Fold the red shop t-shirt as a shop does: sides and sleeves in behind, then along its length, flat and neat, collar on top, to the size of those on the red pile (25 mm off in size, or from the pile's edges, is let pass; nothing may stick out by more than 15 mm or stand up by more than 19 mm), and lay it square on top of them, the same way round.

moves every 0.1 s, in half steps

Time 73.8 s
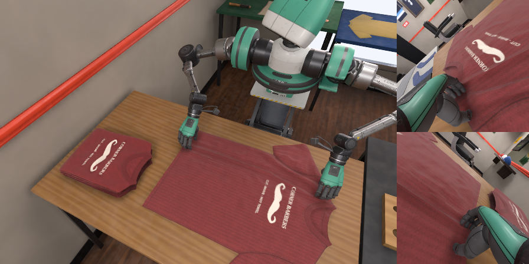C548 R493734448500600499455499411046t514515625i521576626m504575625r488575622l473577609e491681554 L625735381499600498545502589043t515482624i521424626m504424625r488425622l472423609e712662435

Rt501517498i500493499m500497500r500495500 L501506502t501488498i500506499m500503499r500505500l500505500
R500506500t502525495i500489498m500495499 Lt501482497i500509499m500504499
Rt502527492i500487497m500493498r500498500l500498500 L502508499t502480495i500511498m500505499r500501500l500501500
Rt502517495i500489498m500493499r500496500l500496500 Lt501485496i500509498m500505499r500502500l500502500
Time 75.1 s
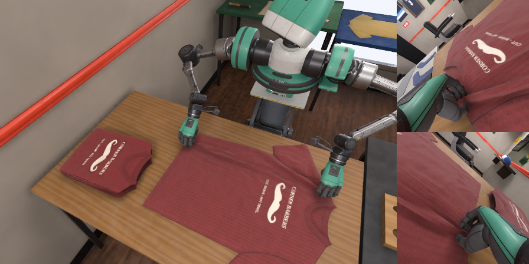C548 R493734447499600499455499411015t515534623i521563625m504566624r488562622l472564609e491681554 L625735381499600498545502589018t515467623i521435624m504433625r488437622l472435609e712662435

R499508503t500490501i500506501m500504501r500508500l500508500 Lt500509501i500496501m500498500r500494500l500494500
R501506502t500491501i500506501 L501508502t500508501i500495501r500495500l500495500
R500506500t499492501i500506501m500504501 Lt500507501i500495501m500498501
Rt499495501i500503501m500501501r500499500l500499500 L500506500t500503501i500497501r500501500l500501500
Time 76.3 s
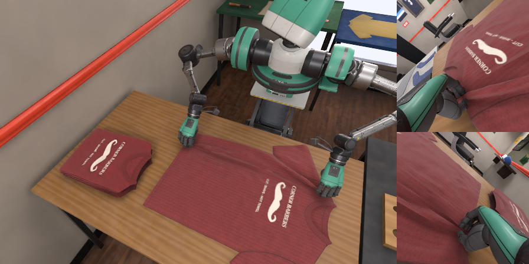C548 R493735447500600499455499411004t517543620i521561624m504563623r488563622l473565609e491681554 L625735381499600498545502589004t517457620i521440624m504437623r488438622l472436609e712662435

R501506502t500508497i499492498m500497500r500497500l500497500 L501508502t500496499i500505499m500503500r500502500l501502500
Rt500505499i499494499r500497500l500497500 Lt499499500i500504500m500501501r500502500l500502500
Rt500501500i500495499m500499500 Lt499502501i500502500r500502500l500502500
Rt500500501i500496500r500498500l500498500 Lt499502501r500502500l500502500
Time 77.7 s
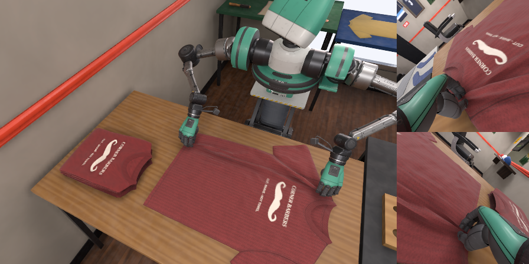C548 R493734447500600499455499411002t516542622i520559625m504558624r488556622l472558609e491681554 L625735381499600498545502589001t516457622i520442625m505442624r487444622l472443609e712662435

R498508501502502499500l500498500 Lt503473486
Rt503527486i500480492m500492497r500498499 L503508501r500502500l500501500
Li499519492m500508497
R499506503 Lt503472485l500501500
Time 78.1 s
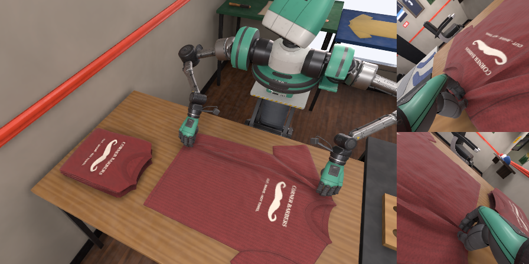C548 R493734448500600499455499411002t516542622i520559625m504558624r488555622l472556609e491682554 L625735381499600498545502589000t515457622i518441625m504442624r487445622l472444609e712662435

Rt503528485m500491496r500498500l500499500
hold
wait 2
R499498498i499479492 L502498496503500498500
R495490496504498499500 L501488494505500497500
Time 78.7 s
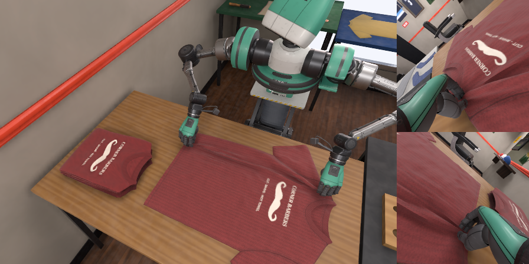C548 R493734448500600499455499411001t516542622i519559625m503557624r487554622l472555609e491681554 L625735381500600499545501589000t514457622i517441625m504443624r487445622l472444609e712662435

R492480491 L499478488
R492472488t504529485r500499500l500499500 L497472488503498498500r500501500
R492470488 L496470486
R491470487 L496470486
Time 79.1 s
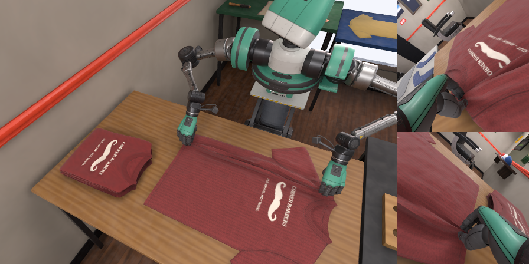C548 R492729446500600501456501410001t515542622i516559626m503557624r487553622l472554609e490682552 L625729379501600501545499589000t514457622i516441625m504443624r487446622l472444609e712662434

R487470484i503478491m501491497 L493468483
R488468482r500499499 L491466479
R488468479m501491496 L490466478
R487468477t505530484r500499500l500499500 L491466475
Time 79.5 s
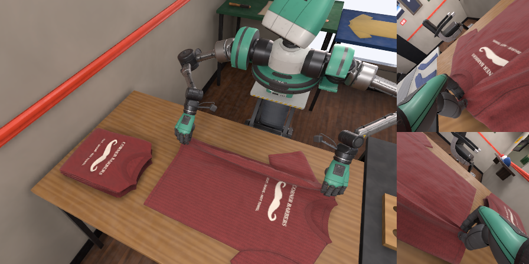C548 R489723442500600501456501410001t515542622i516559625m503557625r487553621l472554609e490684548 L623723375501600501545499589000t514457622i516441625m504443624r487446622l472444609e710662432

R485468474r500499500 L490466473
R484468472m501491496 L488470472
R484470472 L486470471
R484472472 L486472471
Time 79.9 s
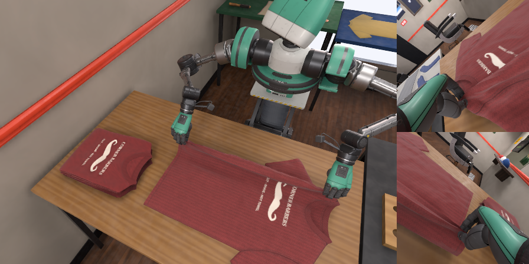C548 R486716436500600501456501410001t515542622i516559626m503557625r487552622l472553609e489687541 L620716369501600501545499589000t514457622i516441625m504443624r487446622l472444609e707662429

R486474471 L486474471
R486478471 L486476471
R487480473 L486480471
R488482474 L487482473
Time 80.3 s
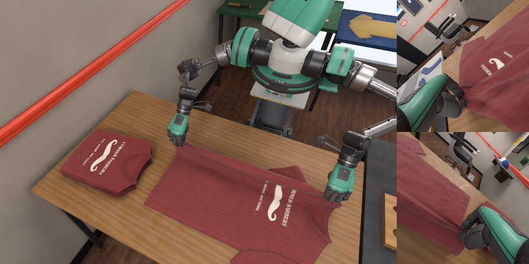C548 R483711430500600501456501410001t515542622i516559626m504557625r487552622l472553609e489689533 L617711363501600501545499589000t514457622i516441625m504443624r487446622l472444609e703662425

R489484476 L487484477
R491488479500500500500 L490486481
R495492489 L492492488
R498496497
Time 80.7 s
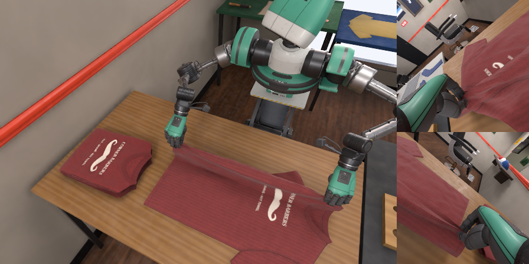C548 R481709426500600501456501410001t515542622i516559626m504557625r487552622l472553609e489690527 L615708359501600501545499589000t514457622i516441625m504443624r487446622l472444609e700663422

hold
hold
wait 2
R498500501
hold
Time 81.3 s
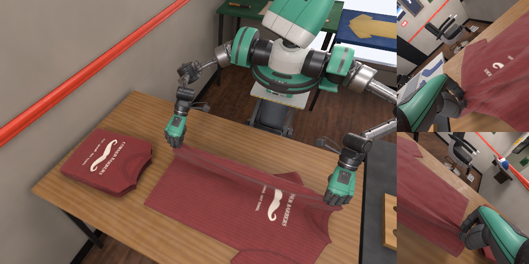C548 R481709426500600501456501410001t515542622i516559626m504557625r487552622l472553609e489690527 L615708359501600501545499589000t514457622i516441625m504443624r487446622l472444609e700663422

R498498501
R498498501
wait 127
R497492495497500502500 L497492495497500502500
R493484490494500502500 L495484489492500503500
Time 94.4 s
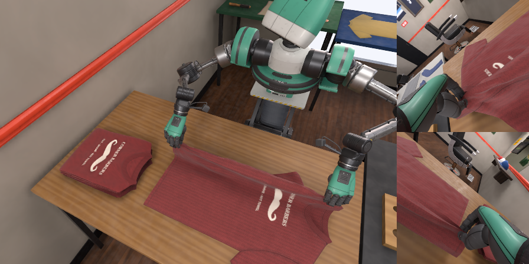C548 R481708426500600500456500410001t515542622i516559626m504557625r487552622l472553609e489690527 L615708358500600500545500589000t514457622i516441625m504443624r487446622l472444609e700663422

R493478486491500504500 L493478486491500504500
R492478484489500505500 L492476484492500506500
R491474482490500507500 L491474482490500507500
R490472481489500505500r500499500 L491472479487500506500
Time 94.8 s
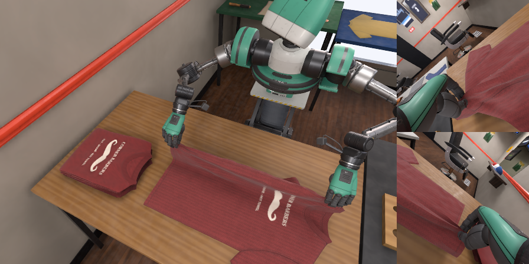C548 R479703422496600493456492411001t515543622i516560626m504557625r487552622l472553609e489690526 L613703355497600493545507589000t514457622i516441625m504443624r487446622l472444609e700662422

R490470478487500506500 L490470478486500507500e499490498
R487468477486502507500 L489468476486500507500
R487468477486502507500i504477491 L488466474486500507500i503520492
R487466477484500508500 L486466476486500507500l500501500
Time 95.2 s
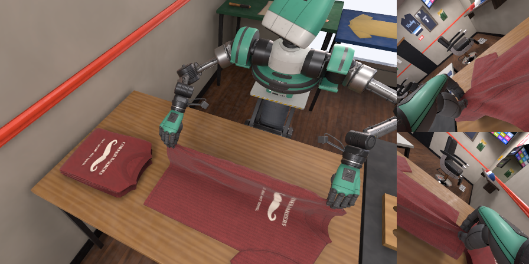C548 R476697417492598484456482412001t515543622i515560626m503557625r487552622l472553609e489690524 L610697349492598483544518588000t514457622i516441625m504443624r487446622l472444609e699661421

R488466474484500508500 L488466474484500508500
R485464474484500508500m501490495 L488466474484500508500
R488466474484500508500 L486466476484500508500
R486464476484500508500 L485464474484500508500
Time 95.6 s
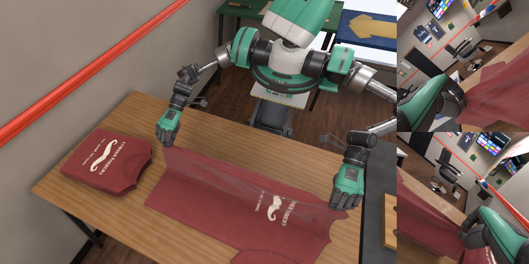C548 R474690411486595472458469415001t515543622i516560626m504557625r487552622l472553609e490690521 L607690344486595472543531585000t514457622i516441625m504443624r487446622l472445609e698661420

R486466476486500507500 L488466474484500508500
R486466476486502507500 L488466474486500507500
R488468474484502508500 L489468476486500507500
R489468476484500508500 L487468477486500507500
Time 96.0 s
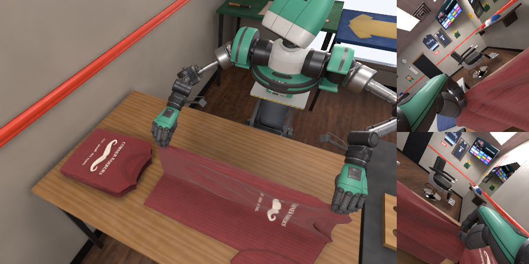C548 R471682405481591462459458419000t515543622i516560626m504557625r487552622l472553609e490690518 L604682338481591463541542581000t515457622i516441625m504443624r487446622l472445609e696661419

R488470479486500507500 L488470479487500509500
R490470481487500506500 L488472479487500509500
R490474481489500505500 L491474479487498506500
R491476482490500507500 L491476482489500505500r500501499
